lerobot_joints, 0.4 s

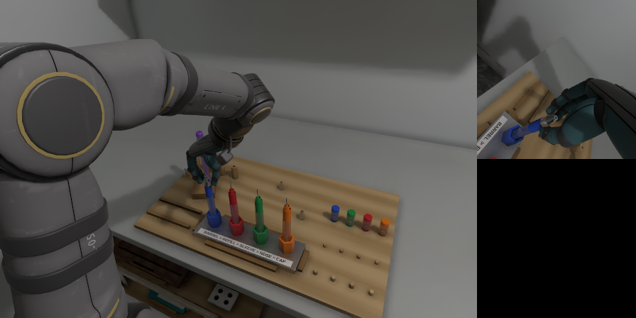R joints -25 8 -29 112 44 69 -112, 403 93 959, 0 0 -100, 3 100 0, 18, tips 13 24 105, 20 54 106, 5 55 106. Torso joints 492. Base. Camera 23 -215 1354, 69 42 -59, 46 -89 -9
{"j1.pos": -25.4, "j2.pos": 7.8, "j3.pos": -29.2, "j4.pos": 112.4, "j5.pos": 44.0, "j6.pos": 69.3, "j7.pos": -111.5, "grip.pos": 22, "thumb_x.pos": 12.7, "thumb_y.pos": 24.4, "thumb_z.pos": 104.8, "index_x.pos": 19.8, "index_y.pos": 54.4, "index_z.pos": 105.6, "middle_x.pos": 5.3, "middle_y.pos": 55.2, "middle_z.pos": 105.6, "t1.pos": 492.4, "forward.pos": 0.0, "left.pos": 0.0, "turn_left.pos": 0.0}

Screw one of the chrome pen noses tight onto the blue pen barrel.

{"j1.pos": -21.8, "j2.pos": 25.5, "j3.pos": -21.2, "j4.pos": 89.1, "j5.pos": 30.4, "j6.pos": 98.1, "j7.pos": -146.6, "grip.pos": 22, "thumb_x.pos": 12.6, "thumb_y.pos": 24.5, "thumb_z.pos": 104.8, "index_x.pos": 19.9, "index_y.pos": 55.2, "index_z.pos": 105.5, "middle_x.pos": 5.2, "middle_y.pos": 55.8, "middle_z.pos": 105.6, "t1.pos": 492.4, "forward.pos": -0.1, "left.pos": 0.0, "turn_left.pos": 0.0}
